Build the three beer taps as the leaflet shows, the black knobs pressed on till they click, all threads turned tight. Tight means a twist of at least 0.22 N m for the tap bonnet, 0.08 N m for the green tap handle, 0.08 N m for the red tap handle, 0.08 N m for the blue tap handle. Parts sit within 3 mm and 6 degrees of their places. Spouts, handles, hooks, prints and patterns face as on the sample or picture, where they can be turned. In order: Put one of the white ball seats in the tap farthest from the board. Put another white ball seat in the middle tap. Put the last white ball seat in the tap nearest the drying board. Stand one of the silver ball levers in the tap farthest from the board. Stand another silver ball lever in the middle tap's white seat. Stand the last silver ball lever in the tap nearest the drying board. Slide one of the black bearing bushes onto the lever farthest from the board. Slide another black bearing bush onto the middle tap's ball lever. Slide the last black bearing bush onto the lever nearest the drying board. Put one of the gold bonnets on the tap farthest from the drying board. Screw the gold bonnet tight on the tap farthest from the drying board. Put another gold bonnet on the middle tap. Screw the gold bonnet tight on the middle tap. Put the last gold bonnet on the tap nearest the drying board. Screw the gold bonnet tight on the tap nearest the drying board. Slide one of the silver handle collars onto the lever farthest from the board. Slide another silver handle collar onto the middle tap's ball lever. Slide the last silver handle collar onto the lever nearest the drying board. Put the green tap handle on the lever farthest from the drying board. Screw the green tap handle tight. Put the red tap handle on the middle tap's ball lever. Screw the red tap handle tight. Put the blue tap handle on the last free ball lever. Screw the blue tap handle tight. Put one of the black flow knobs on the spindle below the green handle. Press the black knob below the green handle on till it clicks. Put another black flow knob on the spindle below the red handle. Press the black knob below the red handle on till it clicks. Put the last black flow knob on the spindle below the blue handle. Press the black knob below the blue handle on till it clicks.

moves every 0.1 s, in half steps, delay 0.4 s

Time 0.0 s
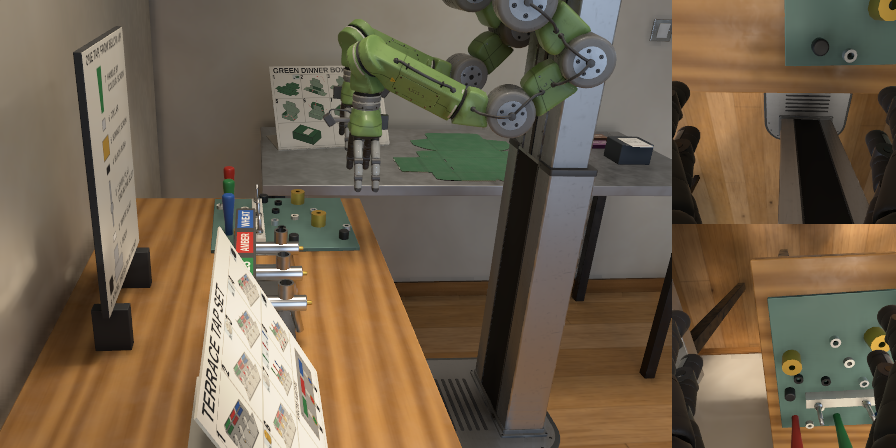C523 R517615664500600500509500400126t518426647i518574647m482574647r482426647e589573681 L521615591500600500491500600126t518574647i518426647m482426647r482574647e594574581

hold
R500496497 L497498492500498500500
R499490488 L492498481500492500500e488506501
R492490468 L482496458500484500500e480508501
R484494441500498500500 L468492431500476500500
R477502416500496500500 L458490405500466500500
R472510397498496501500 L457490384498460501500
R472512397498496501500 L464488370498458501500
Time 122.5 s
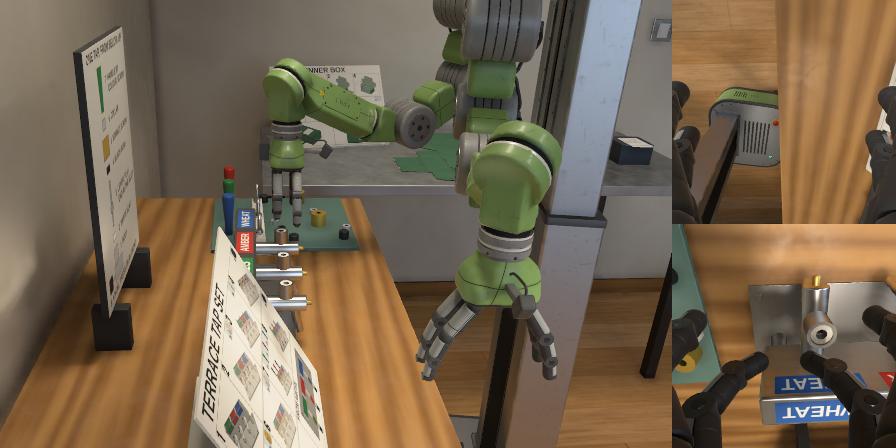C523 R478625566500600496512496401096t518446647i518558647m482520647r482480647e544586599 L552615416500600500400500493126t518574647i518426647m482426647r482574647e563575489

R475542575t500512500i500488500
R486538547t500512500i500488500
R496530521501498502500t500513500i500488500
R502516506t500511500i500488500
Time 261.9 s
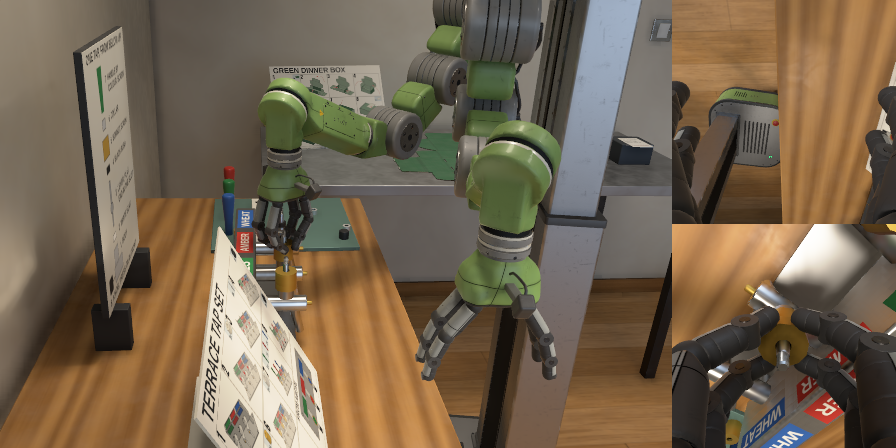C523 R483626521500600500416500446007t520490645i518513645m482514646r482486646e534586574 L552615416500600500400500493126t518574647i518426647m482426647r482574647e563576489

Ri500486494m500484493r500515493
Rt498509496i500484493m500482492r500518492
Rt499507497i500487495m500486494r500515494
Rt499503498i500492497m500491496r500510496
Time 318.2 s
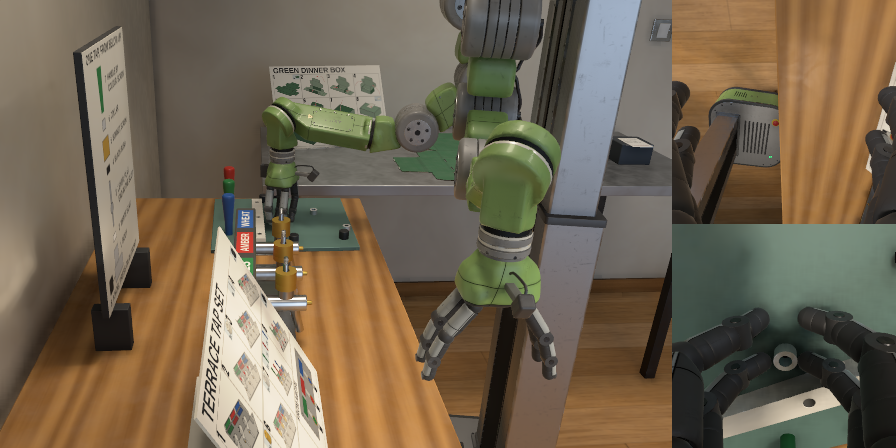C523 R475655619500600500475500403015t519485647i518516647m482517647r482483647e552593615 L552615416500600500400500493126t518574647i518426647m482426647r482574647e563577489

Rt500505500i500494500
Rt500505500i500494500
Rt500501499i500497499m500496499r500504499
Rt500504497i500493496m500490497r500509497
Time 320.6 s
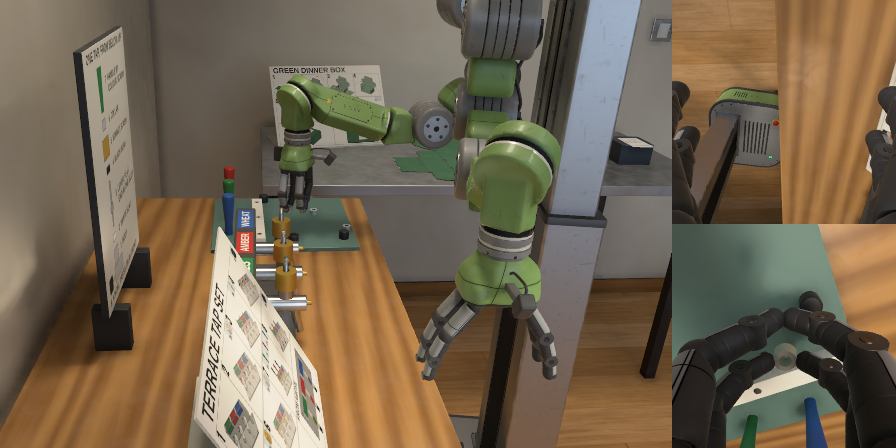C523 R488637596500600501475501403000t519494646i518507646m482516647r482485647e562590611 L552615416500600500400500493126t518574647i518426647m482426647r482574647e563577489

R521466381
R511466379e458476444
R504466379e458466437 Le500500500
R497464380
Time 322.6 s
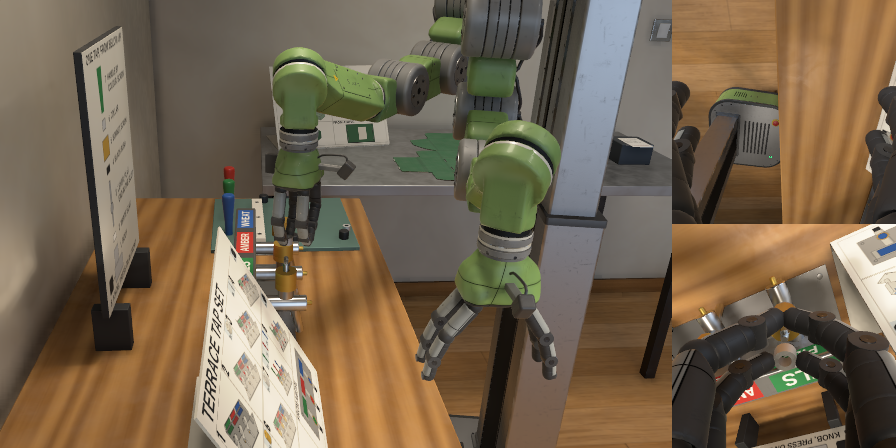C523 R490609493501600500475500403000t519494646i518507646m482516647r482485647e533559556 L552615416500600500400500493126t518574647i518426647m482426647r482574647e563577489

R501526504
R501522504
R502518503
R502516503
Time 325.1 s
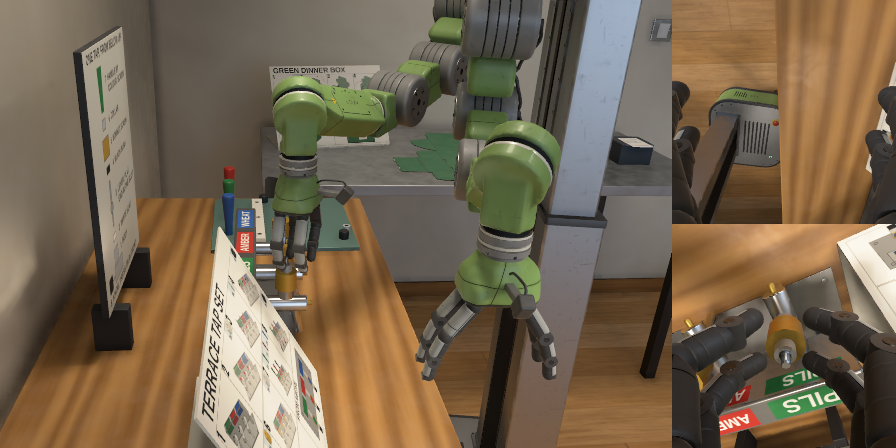C523 R490617493500600500475500403026t519479647i518521647m482522647r482479647e534564556 L552615416500600500400500493126t518574647i518426647m482426647r482574647e563577489

R518498575501488502500
R522524595503486500500
R527536609502484499500
R529542615502484499500
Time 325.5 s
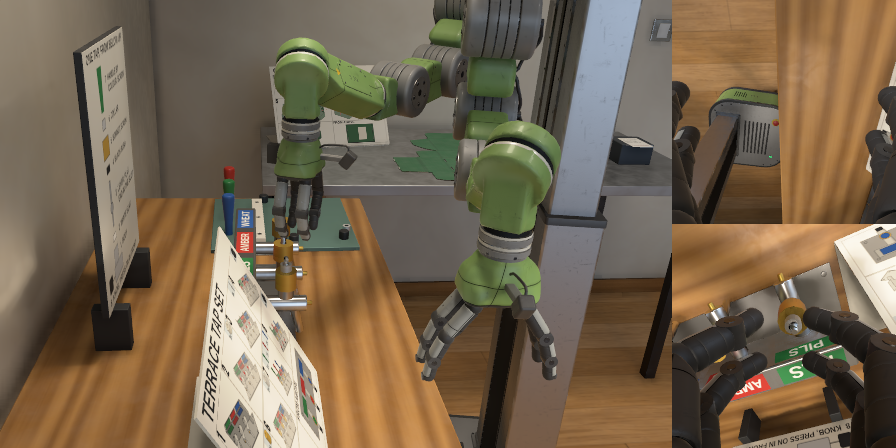C523 R492605500500600499479499402026t519479647i518521647m482522647r482479647e535562560 L552615416500600500400500493126t518574647i518426647m482426647r482574647e563577489

R528544616502482499500
R526544614502482499500
R528544613504484499500
R528544613504484499500
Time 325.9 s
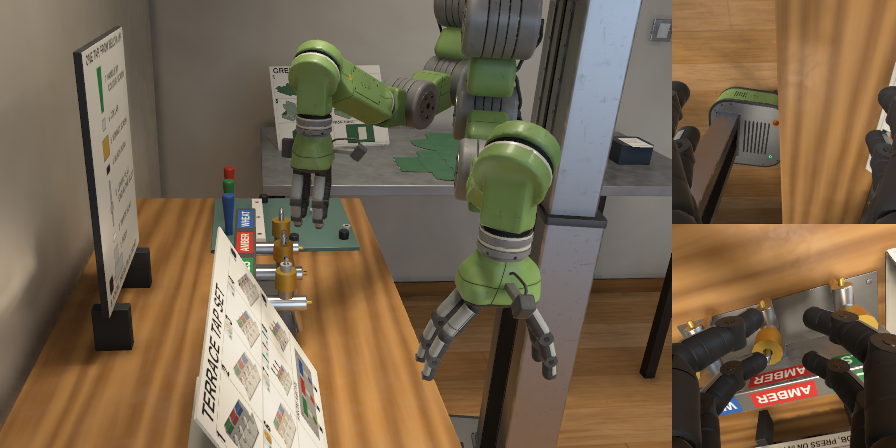C523 R497611521499600499489499401026t519479647i518521647m482522647r482479647e544573578 L552615416500600500400500493126t518574647i518426647m482426647r482574647e563577489

R526544614502482499500
R526544614502482499500
R528544616503482500500
R528544616503482500500
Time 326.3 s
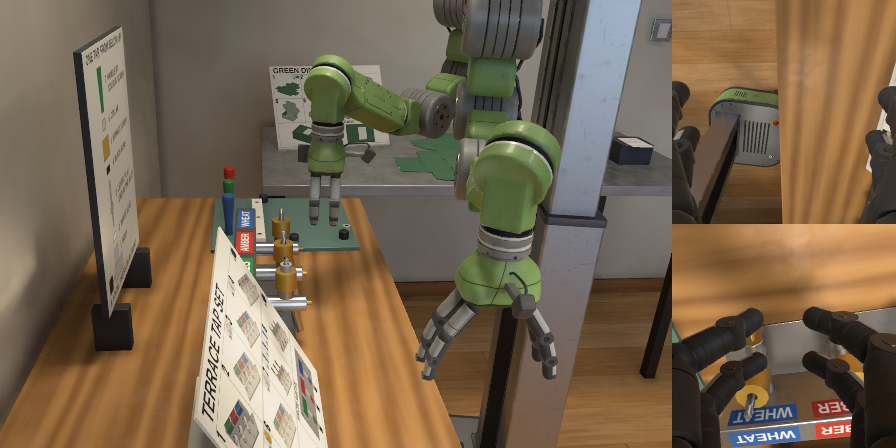C523 R502621545500600499502499400026t519479647i518521647m482522647r482479647e555581597 L552615416500600500400500493126t518574647i518426647m482426647r482574647e563577489

R529544615502482499500
R528546613502484499500
R526546614503484500500
R528544616503482500500
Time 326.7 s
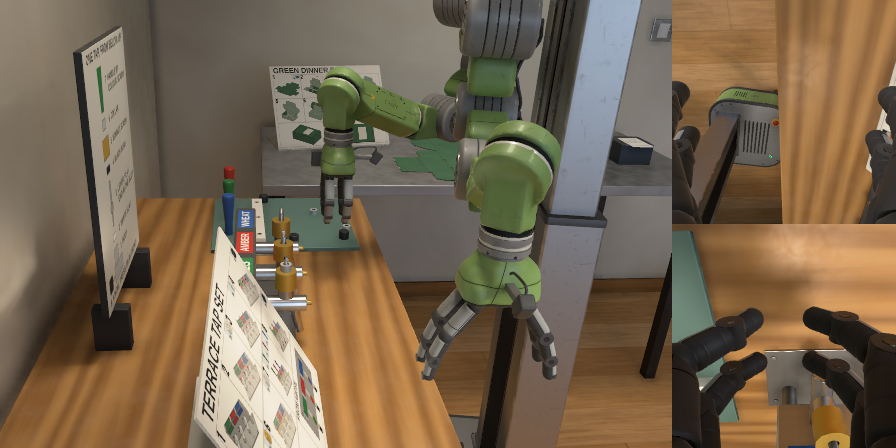C523 R509631573500600499517499401026t519479647i518521647m482522647r482479647e570586612 L552615416500600500400500493126t518574647i518426647m482426647r482574647e563577489

R529544615503482500500e567508498
R526542607503484500500
R523536594503486500500
R517528573503490500500
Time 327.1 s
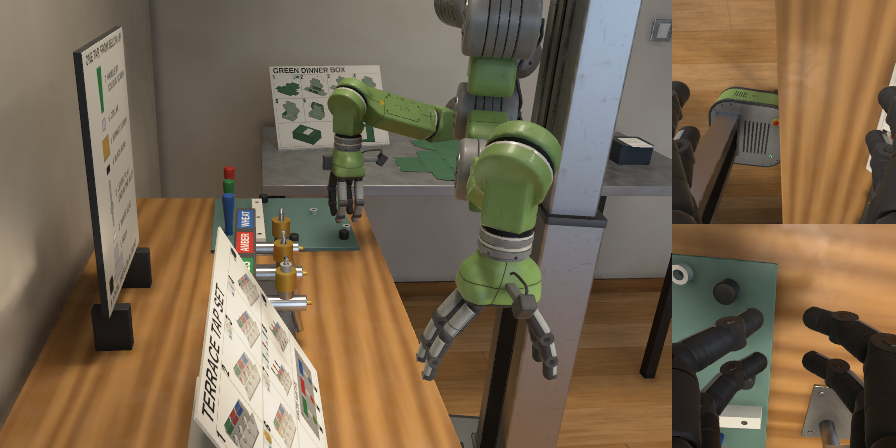C523 R515640597500600499530499405026t519479647i518521647m482522647r482479647e586588618 L552615416500600500400500493126t518574647i518426647m482426647r482574647e563577488

R513520548500492500500
R507512528
R504504512
R501502504503500500500
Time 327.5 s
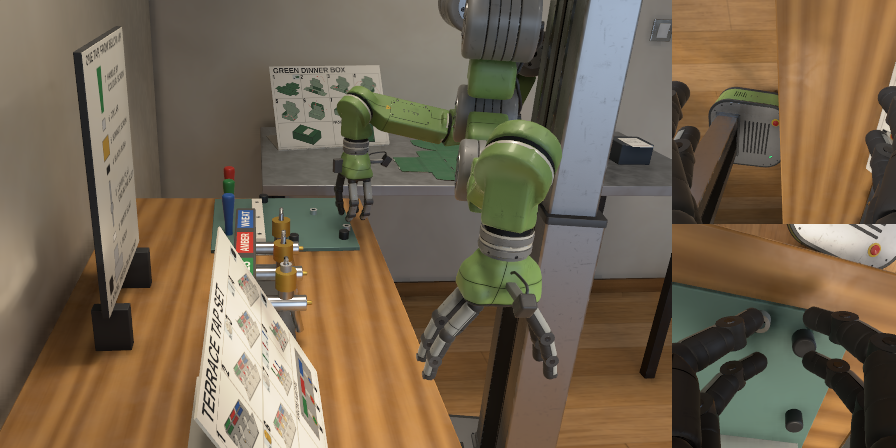C523 R519647615500600499538499408027t519479647i518521647m482522647r482479647e595589614 L552615416500600500400500493126t518574647i518426647m482426647r482574647e563577488

R501500502
R501500502
R501508502
R500522503
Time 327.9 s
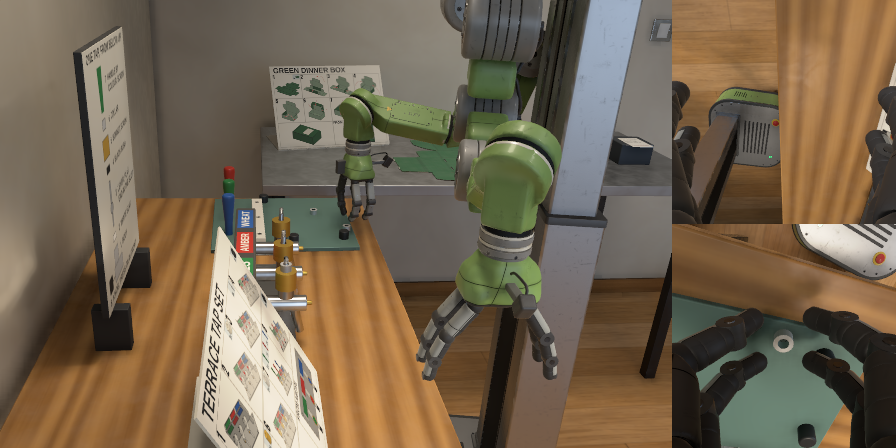C523 R519648617500600500540500408026t519479647i518521647m482522647r482479647e596589612 L552615416500600500400500493126t518574647i518426647m482426647r482574647e563577488

R500530503
R498532501
R500524500
R501510502
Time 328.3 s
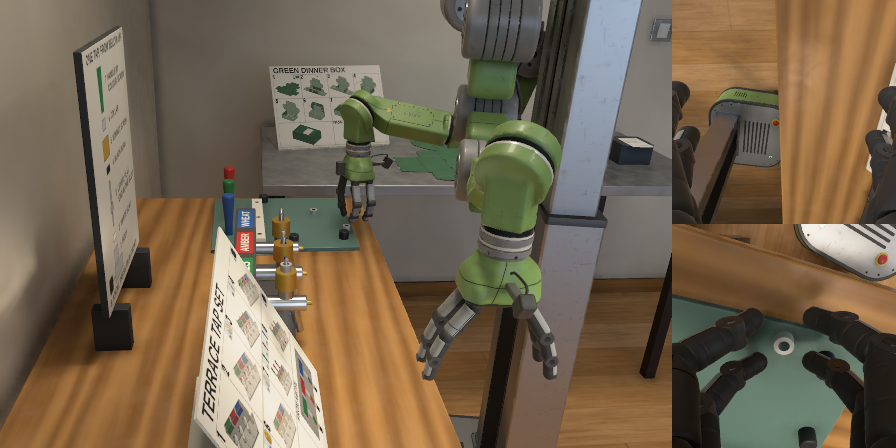C523 R520650617500600500540500408026t519479647i518521647m482522647r482479647e596589612 L552615416500600500400500493126t518574647i518426647m482426647r482574647e563577488

hold
hold
Rt500503500i500497500m500497500r500503500
Rt500505500i500495500m500495500r500505500
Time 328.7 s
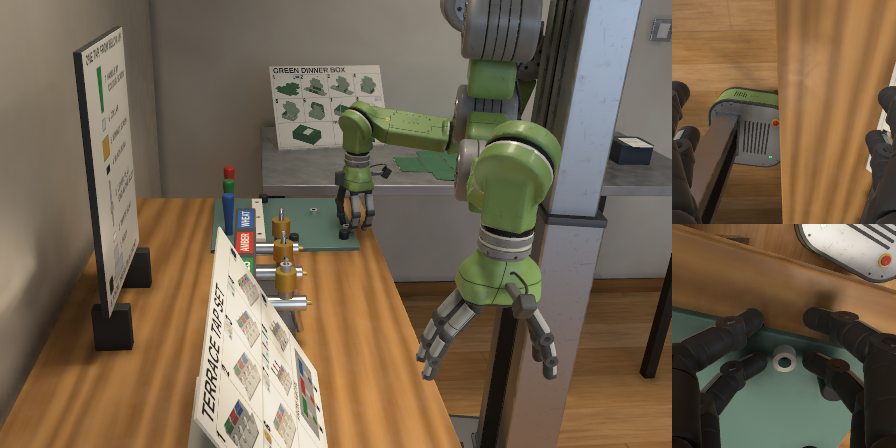C523 R519655617500600500540500408026t519479647i518521647m482522647r482479647e596591612 L552615416500600500400500493126t518574647i518426647m482426647r482574647e563577488

Rt500505500i500495500
Rt500505500i500495500m500495500r500505500
Rt500505500i500495500m500495500r500505500
Rt500505500i500495500m500495500r500505500
Rt500505500i500495500m500500499r500500499
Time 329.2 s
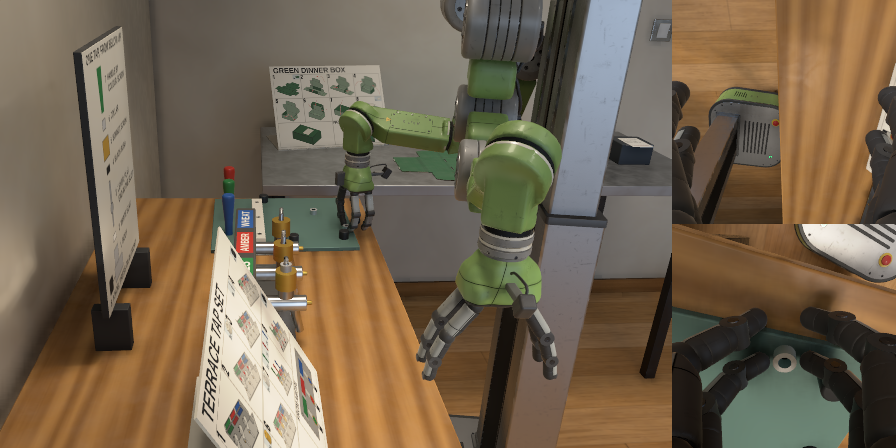C523 R519655617500600500540500408017t519483647i518517647m482518647r482483647e596591612 L552615416500600500400500493126t518574647i518426647m482426647r482574647e563577488

Rt500505500i500495500m500500499r500500499
Rt500505500i500495500
Rt500505500i500495500
Rt500504500i500494500m500500501r500500501
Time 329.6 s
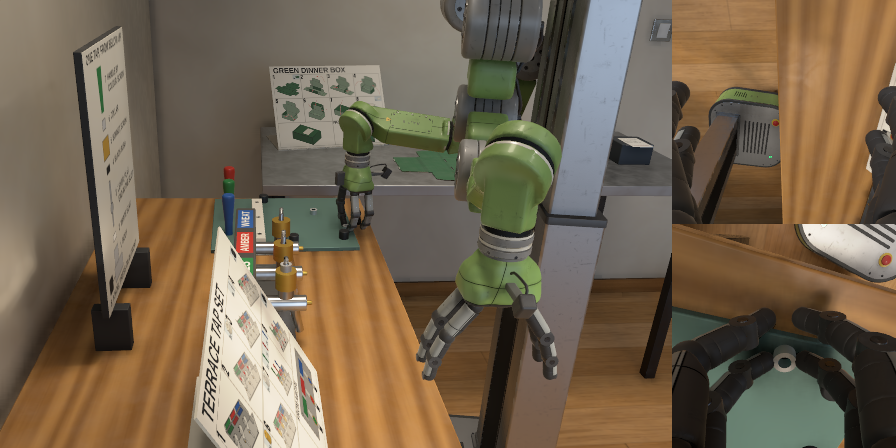C523 R519655617500600500540500408006t519489647i518512647m482516647r482484647e596591612 L552615416500600500400500493126t518574647i518426647m482426647r482574647e563577488

Rt500502499i500495498m500495499r500505499
Rt500506496i500490494m500489496r500511496
R500498503t500502498i500496497m500495498r500505498
R500494503
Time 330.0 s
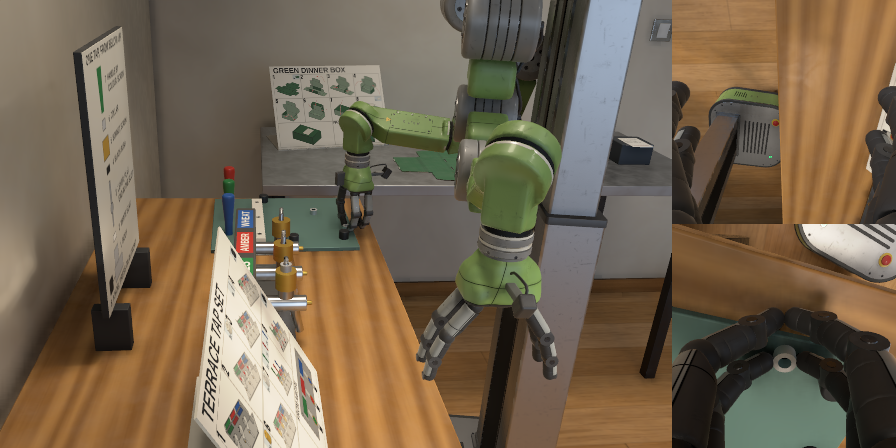C523 R519655617500600500540500408000t519494647i518507648m482517647r482484647e596591612 L552615416500600500400500493126t518574647i518426647m482426647r482574647e563577488

R501482502e500506500
R500470500
R500468500
R501474502
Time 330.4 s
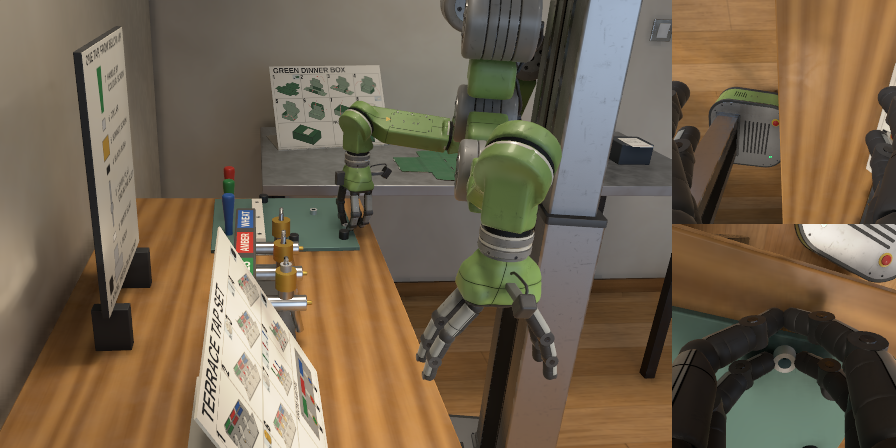C523 R519654617500600500540500408000t519494646i518507646m482515646r482485646e596591612 L552615416500600500400500493126t518574647i518426647m482426647r482574647e563577488

R501486502
hold
hold
hold
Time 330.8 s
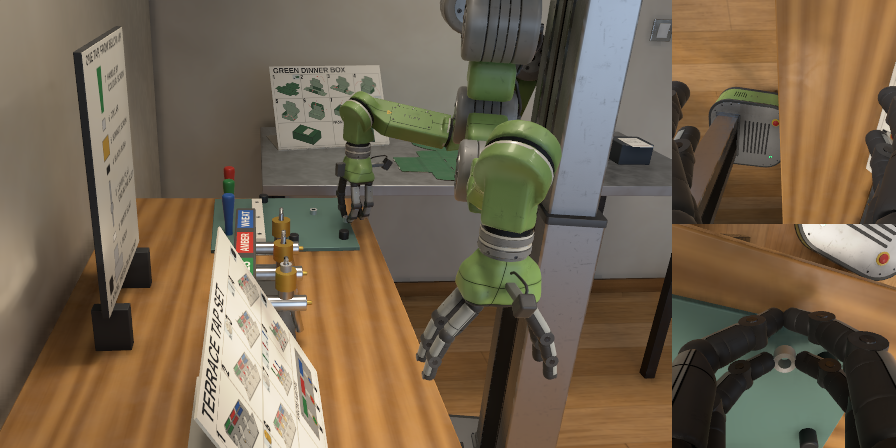C523 R519648617500600500540500408000t519494646i518507646m482515646r482485646e596590612 L552615416500600500400500493126t518574647i518426647m482426647r482574647e563578488

hold
R500500503
Rt500501499i500498499
hold
Rt500502499
Ri500497498
hold
R498496497i500497499
R497488490
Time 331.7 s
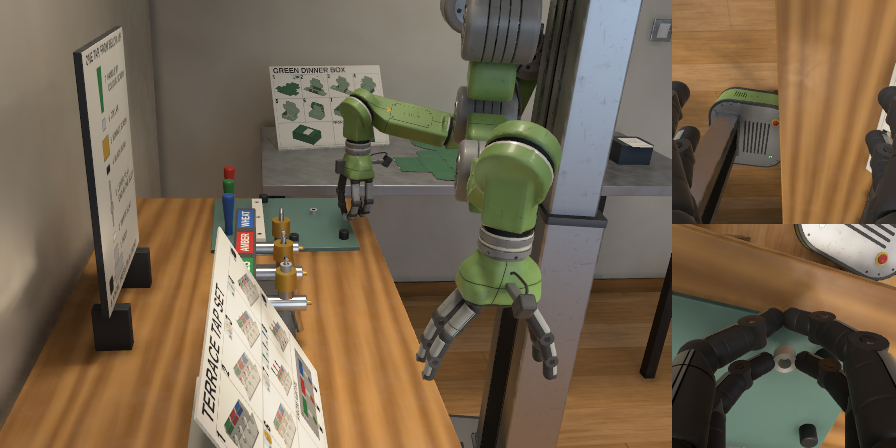C523 R519648617500600500540500408000t519493646i518507646m482515646r482485646e596590612 L552615416500600500400500493126t518574647i518426647m482426647r482574647e563578488

R492478473
R483470450
R475464426
R467458406
R464456396
R463456392
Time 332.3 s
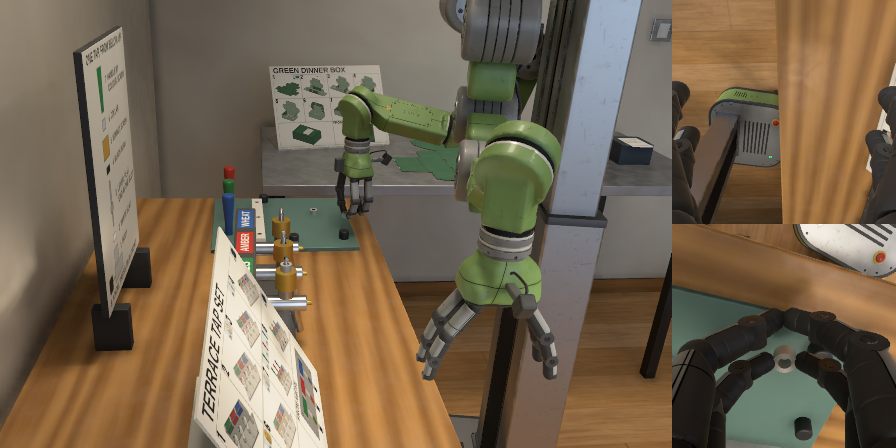C523 R517643611500600500540500408000t519494646i518507646m482515646r482485646e593590615 L552615416500600500400500493126t518574647i518426647m482426647r482574647e563578488

R463456392
R463456392
R463456392
R463456392e428468445
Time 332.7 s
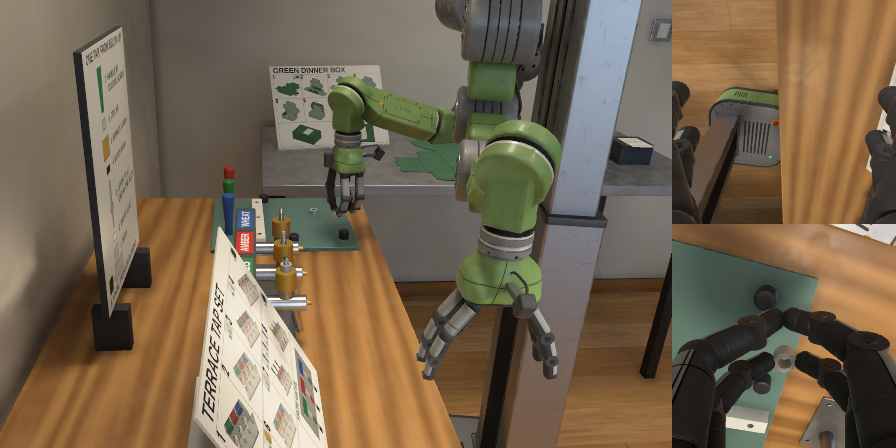C523 R510635592500600501540501408000t519494646i518507646m482515646r482485646e579589616 L552615416500600500400500493126t518574647i518426647m482426647r482574647e563578488

R463456392e430458438 Le500500500
R463458392
R463458392
R461456393
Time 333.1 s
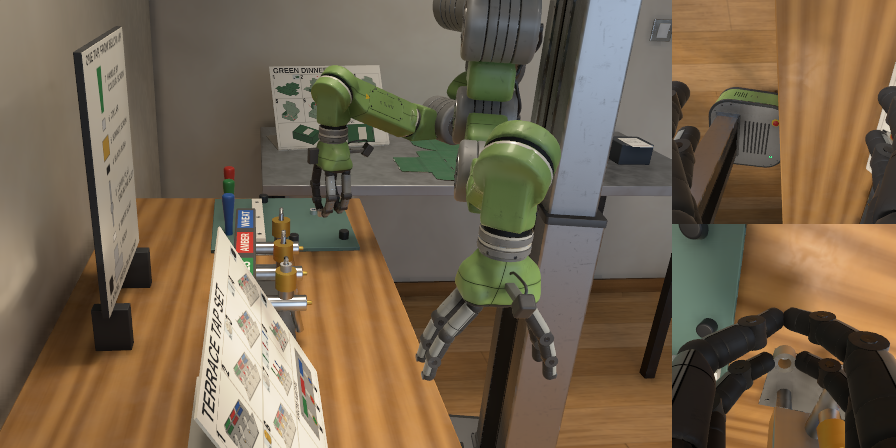C523 R502626567500600501540501408000t519494646i518507646m482515646r482485646e561584606 L552615416500600500400500493126t518574647i518426647m482426647r482574647e563577488

R465460400
R471464411
R477470432
R484480457
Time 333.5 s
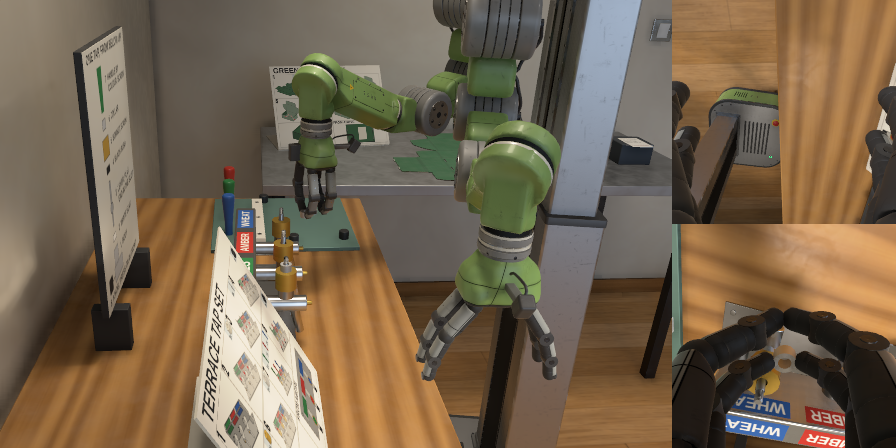C523 R494617543500600501540501408000t519494646i518507646m482515646r482485646e546576589 L552615416500600500400500493126t518574647i518426647m482426647r482574647e563578488

R492490481
hold
hold
hold
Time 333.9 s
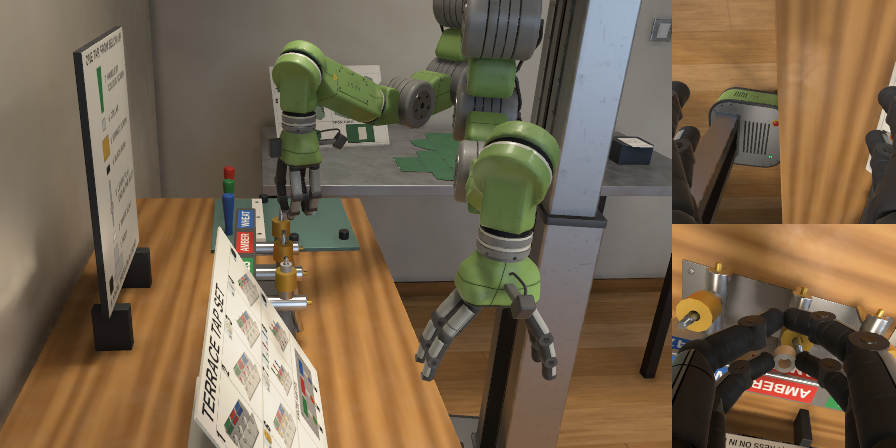C523 R487610524501600501540501408000t519494646i518507646m482515646r482485646e538570577 L552615416500600500400500493126t518574647i518426647m482426647r482574647e563578489

R501498502
hold
hold
R501496502
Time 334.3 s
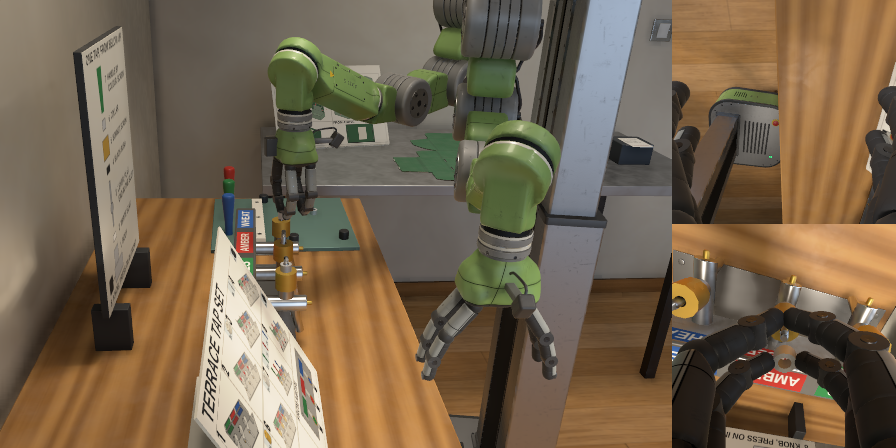C523 R487609523500600500540500408000t519494646i518507646m482515646r482485646e538569577 L552615417500600500400500493126t518574647i518426647m482426647r482574647e563578489

hold
hold
hold
R504510502
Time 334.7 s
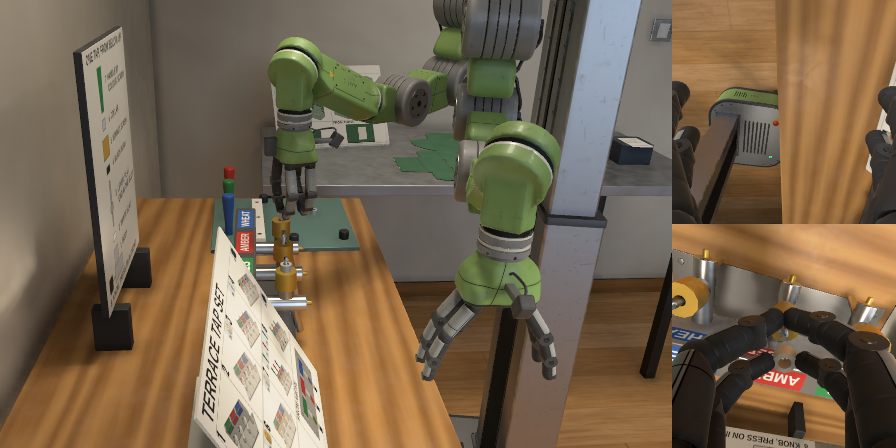C523 R487609523500600500540500408000t519494646i518507646m482515646r482485646e538569577 L552615416500600500400500493126t518574647i518426647m482426647r482574647e563578489

R504522502
R504528502
R502528503
R502524503
R502518503
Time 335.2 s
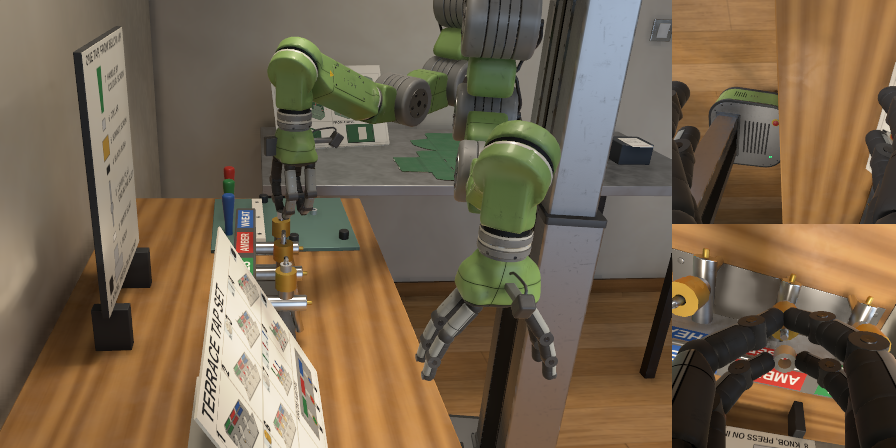C523 R487611523500600500540500408000t519494646i518507646m482515646r482485646e538571577 L552615416500600500400500493126t518574647i518426647m482426647r482574647e563578489

R501516502
R501516502
R501516502
R504516502
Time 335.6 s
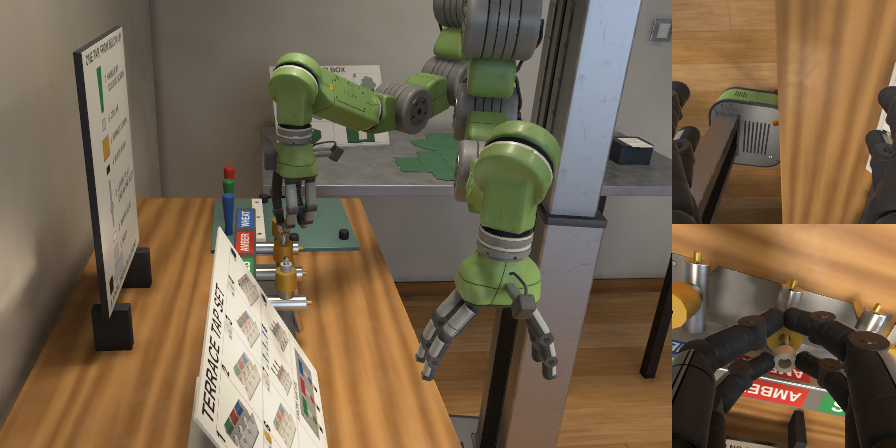C523 R487617523500600500540500408000t519494646i518507646m482515646r482485646e538574577 L552615416500600500400500493126t518574647i518426647m482426647r482574647e563578489

hold
R502502503
hold
hold
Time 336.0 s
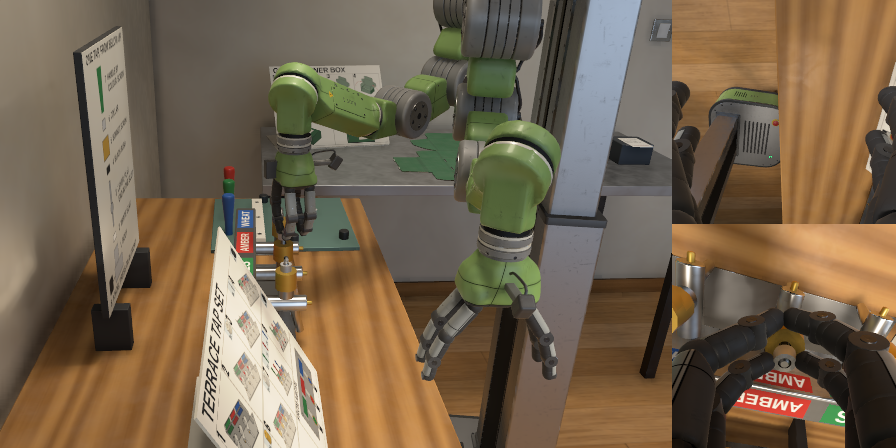C523 R487621523500600500540500408000t519494646i518507646m482515646r482485646e539577577 L552615416500600500400500493126t518574647i518426647m482426647r482574647e563578489

hold
Rt500498500i500501499m500499499r500502499
Rt500491501i500509501m500503500r500497500
Rt500486501i500514501m500506500r500494500
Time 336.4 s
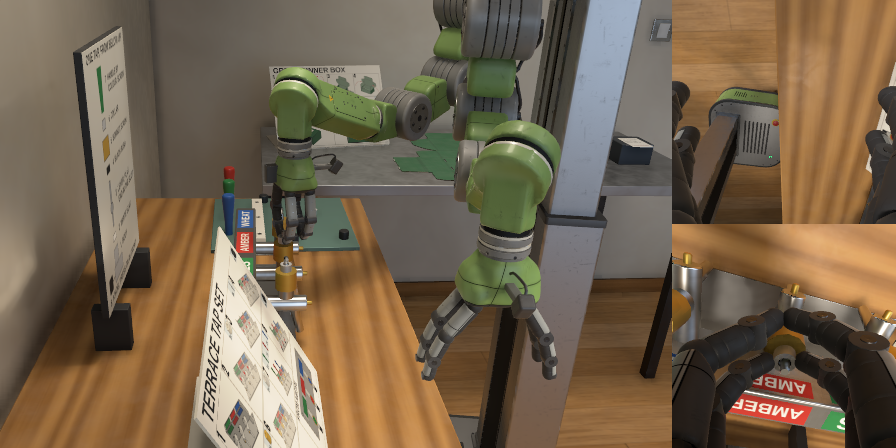C523 R487621523500600500540500408000t519494646i518507646m482515646r482485646e539577578 L552615416500600500400500493126t518574647i518426647m482426647r482574647e563578489

Ri500513501r500494500
Rt500493500
hold
hold
R501496502
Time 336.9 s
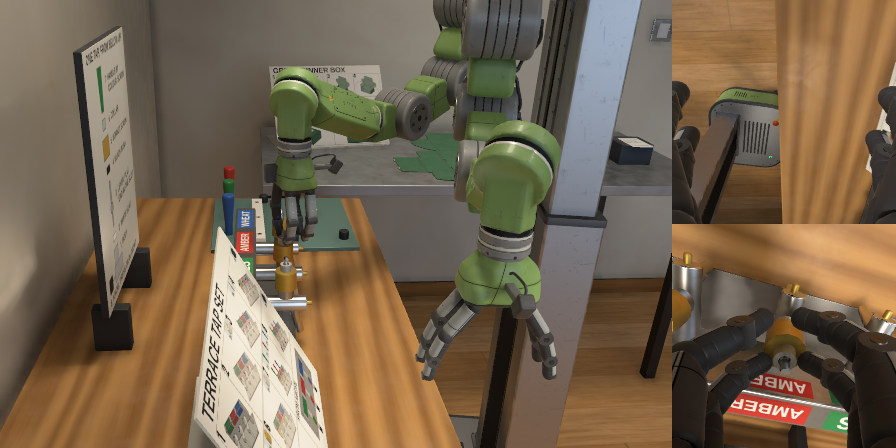C523 R487621523500600500540500408020t519481647i518518647m482520646r482480646e539577578 L552615416500600500400500493126t518574647i518426647m482426647r482574647e563578489

R501486502
R502470503
R502446503
R504428505
R505434519500504500500
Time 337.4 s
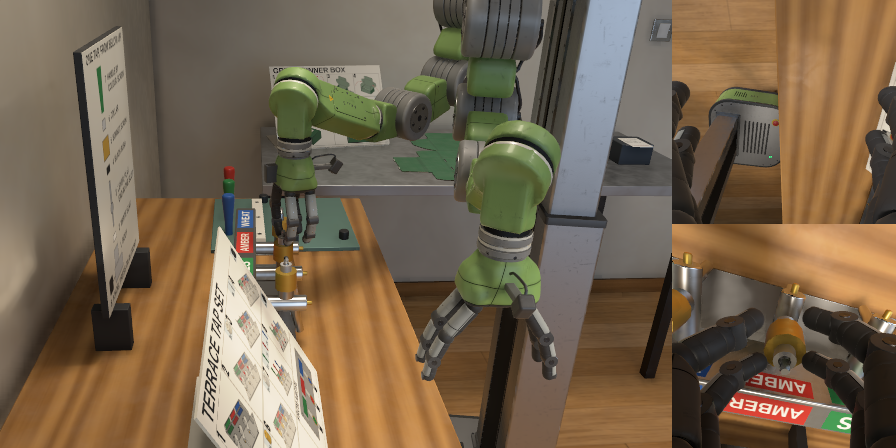C523 R487620523500600500540500408026t519479647i518521647m482521646r482478646e538576577 L552615416500600500400500493126t518574647i518426647m482426647r482574647e563578489

R507454538500510500500
R507486563500516500500
R510516587502520499500
R512536603502524499500
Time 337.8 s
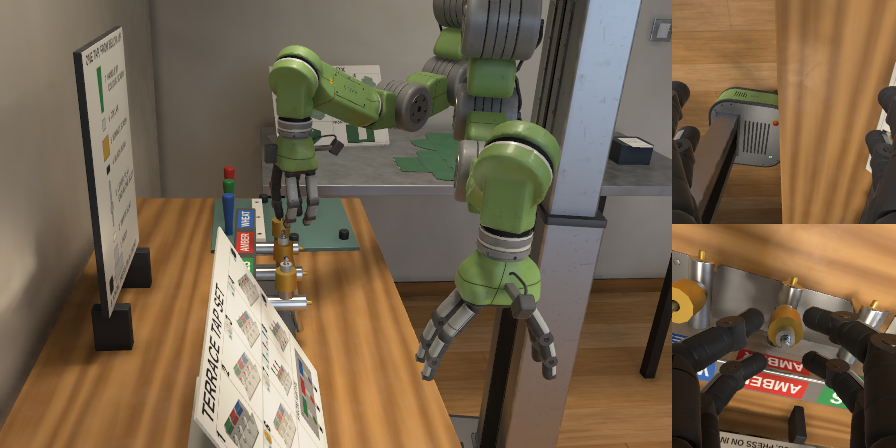C523 R487607525500600500539500408026t519479647i518521647m482521646r482478646e538569578 L552615416500600500400500493126t518574647i518426647m482426647r482574647e563578489

R511544611500526500500
R512546615502528499500
R512548615502528499500
R512548615502528499500
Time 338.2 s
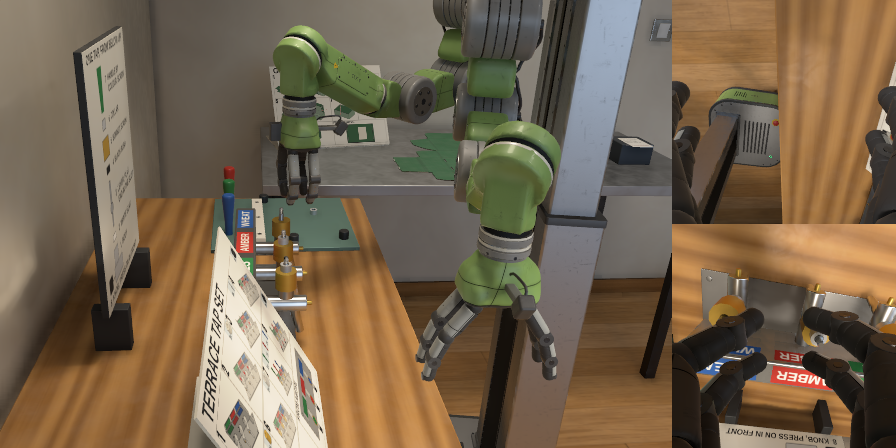C523 R489608539500600500527500404026t519479647i518521647m482521646r482478646e544573589 L552615416500600500400500493126t518574647i518426647m482426647r482574647e563578489

R512548615503528500500
R512548615503528500500
R513550617502528499500
R513550617502528499500
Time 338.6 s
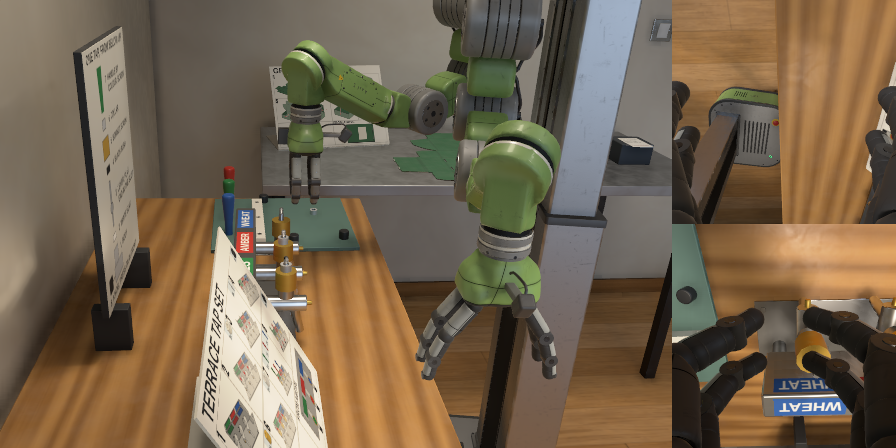C523 R491618564500600499507499400026t519479647i518521647m482521646r482478646e554583603 L552615416500600500400500493126t518574647i518426647m482426647r482574647e563578488

R512548615503526500500
R512548615503526500500
R512548615503528500500
R513548617502528499500
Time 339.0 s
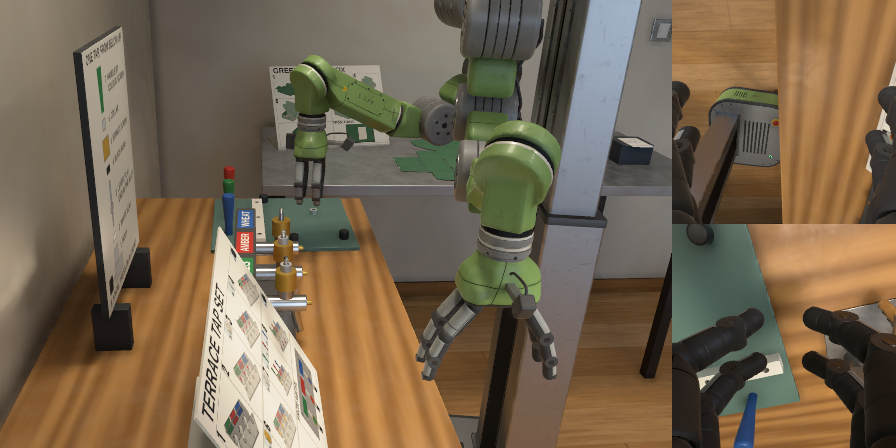C523 R494629592500600499483499402026t519479647i518521647m482521646r482478646e564590612 L552615416500600500400500493126t518574647i518426647m482426647r482574647e563578488

R512546615500528500500
R511542604501524502500
R509536585503520500500
R507526561503516500500
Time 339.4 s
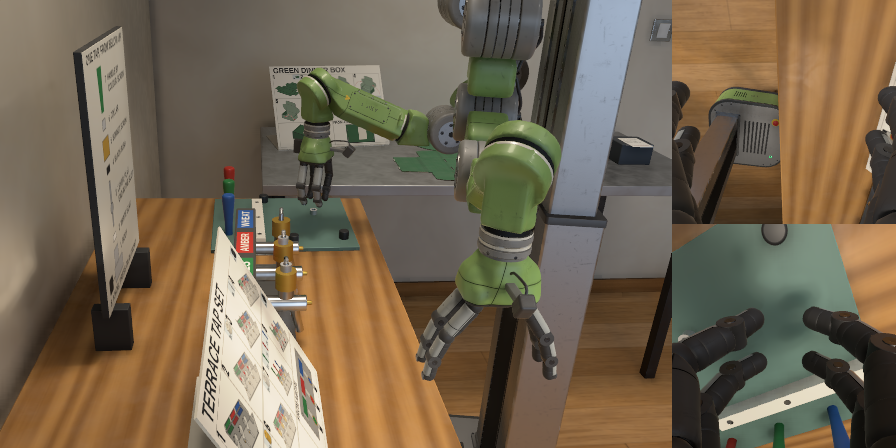C523 R496638613500600500466500406026t519479647i518521647m482521646r482478646e571595614 L552615416500600500400500493126t518574647i518426647m482426647r482574647e563578488

R504514538503510500500
R504506518
hold
hold
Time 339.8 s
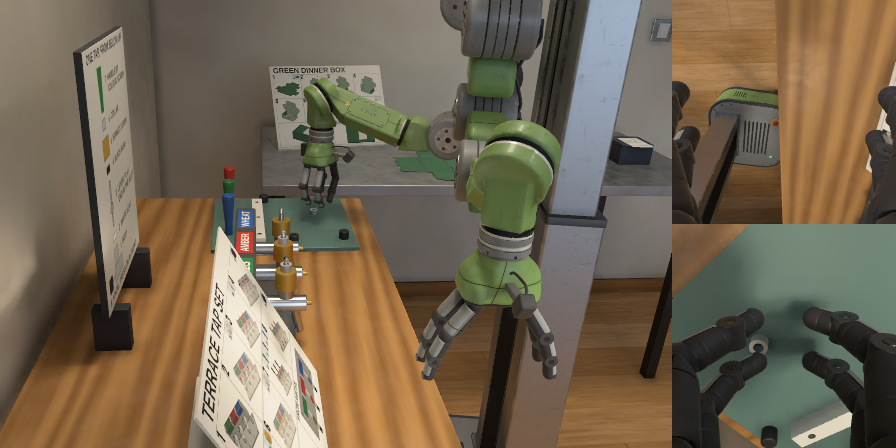C523 R498647634500600499450499413026t519479647i518521647m482521646r482478646e571598615 L552615417500600500400500493126t518574647i518426647m482426647r482574647e563578488

hold
hold
hold
R500502503
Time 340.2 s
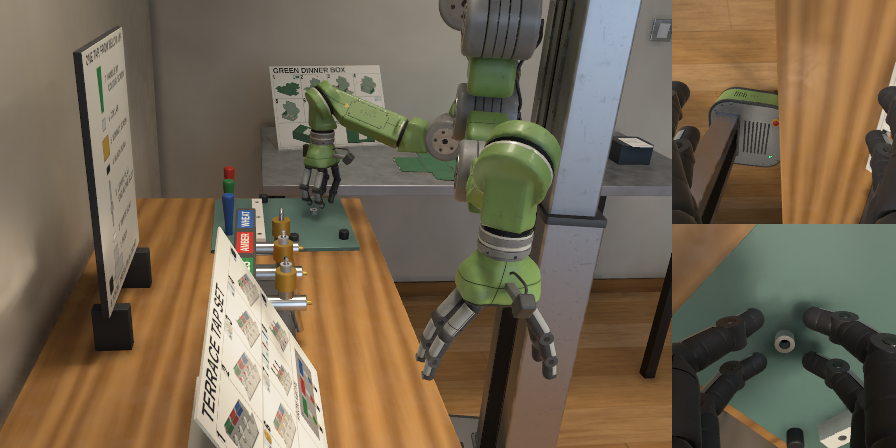C523 R498648637500600500448500415026t519479647i518521647m482521646r482478646e571598615 L552615416500600500400500493126t518574647i518426647m482426647r482574647e563578488

hold
hold
hold
R501514502
R501528502
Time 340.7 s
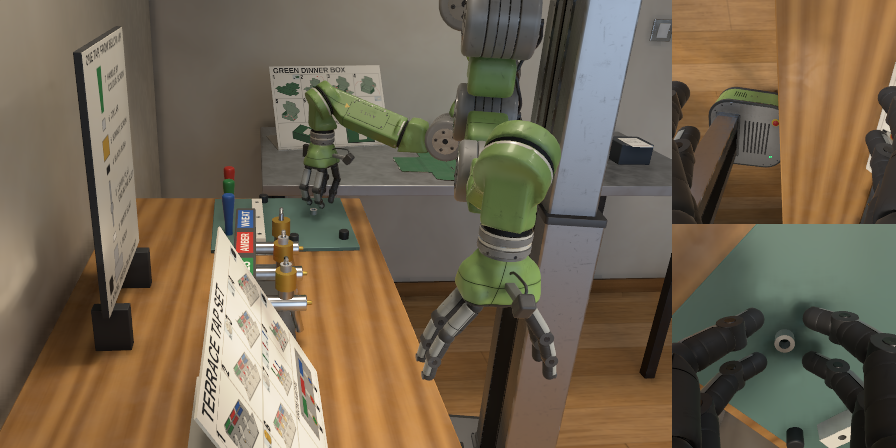C523 R498648637500600500448500415026t519479647i518521647m482521646r482478646e571598615 L552615416500600500400500493126t518574647i518426647m482426647r482574647e563578488

R501532502
R501528502
R501516502
hold
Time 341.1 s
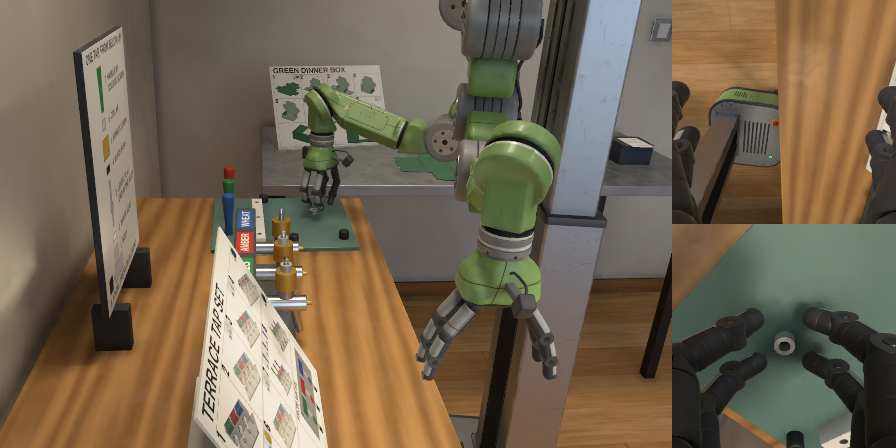C523 R498652637500600500448500415026t519479647i518521647m482521646r482478646e571599615 L552615416500600500400500493126t518574647i518426647m482426647r482574647e563578488

hold
Rt500503500i500497500m500498500r500502500
Rt500505500i500495500m500496500r500504500
Rt500505500i500495500m500496500r500504500
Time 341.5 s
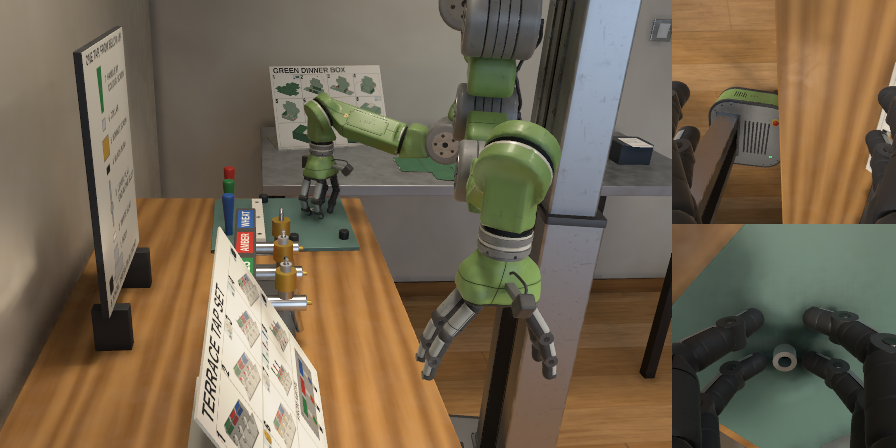C523 R498655637500600500448500415026t519479647i518521647m482521646r482478646e571600615 L552615416500600500400500493126t518574647i518426647m482426647r482574647e563578488

Rt500505500i500495500m500496500r500504500
Rt500505500i500495500m500496500r500504500
Rt500505500i500495500m500496500r500504500
Rt500505500i500495500m500496500r500504500
Rt500505500i500495500m500501500r500499500
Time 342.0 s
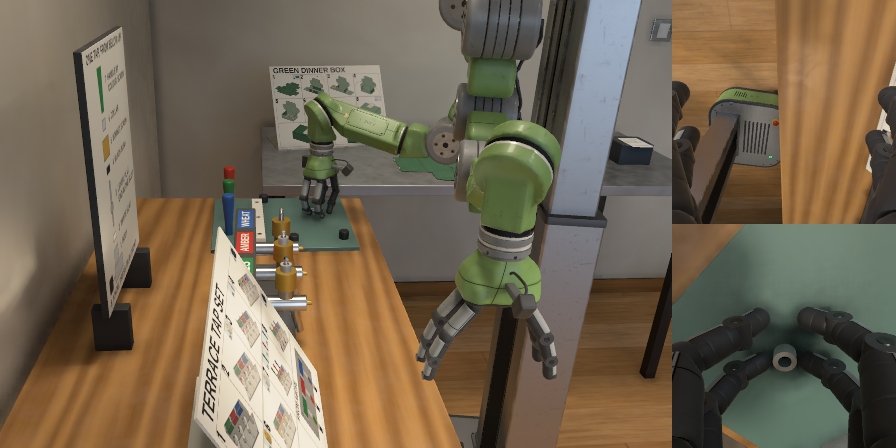C523 R498655637500600500448500415016t519484647i518516647m482518646r482482646e571600615 L552615416500600500400500493126t518574647i518426647m482426647r482574647e563578488

Rt500505500i500495500m500501500r500499500
Rt500505500i500495500
Rt500504500i500495500
Rt500503498i500495497m500493498r500507498
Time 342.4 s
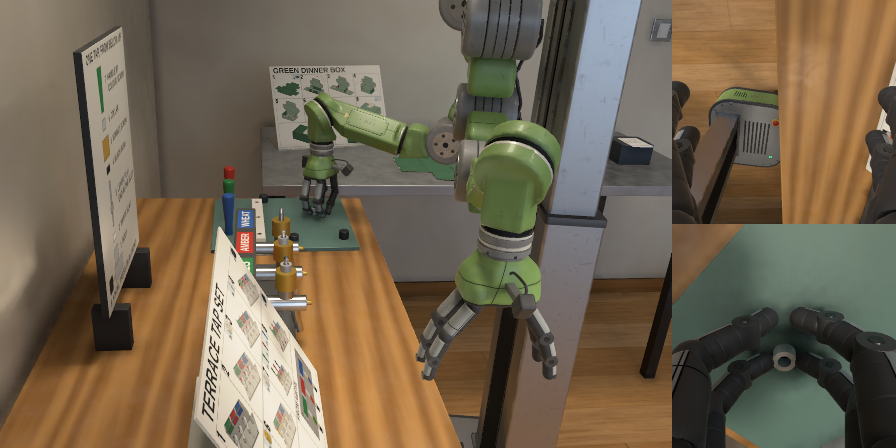C523 R498655637500600500448500415004t519491647i518511647m482516647r482484647e571600615 L552615416500600500400500493126t518574647i518426647m482426647r482574647e563578488

Rt500502500i500497500m500497500r500503500
R501498502i500497499m500498500r500502500
R501492502t500504498i500494497m500495498r500504498
R501480502i500493497r500505498
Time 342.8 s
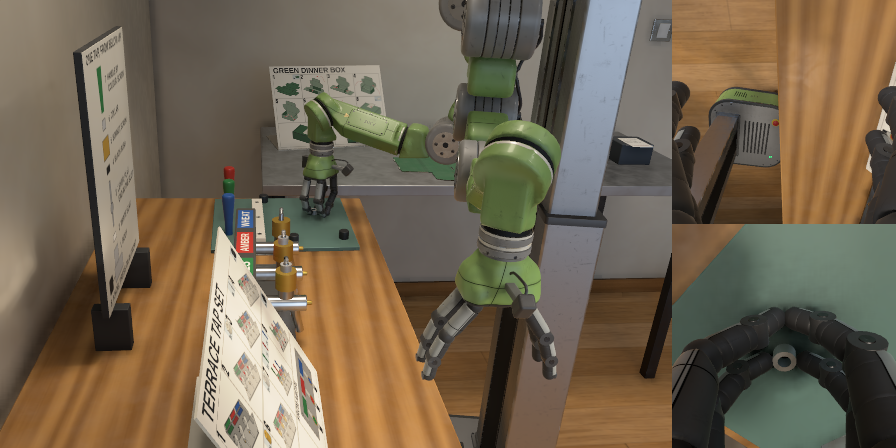C523 R498655637500600500448500415000t519494647i518507647m482516647r482484647e571600615 L552615416500600500400500493126t518574647i518426647m482426647r482574647e563578488

R500470500t500506498i500492497m500494498r500506498
R500470500t500505498
R501474502
R503484500i500493497
